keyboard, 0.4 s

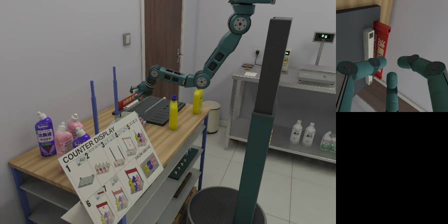R -196 545 1497, -65 48 59, -22 -86 45, 21, tips 0 -19 152, 16 9 152, -16 9 152. Base. Camera 718, 1 41 91, 100 -2 0

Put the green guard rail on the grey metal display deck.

> d17 f6 w20 k11 e13
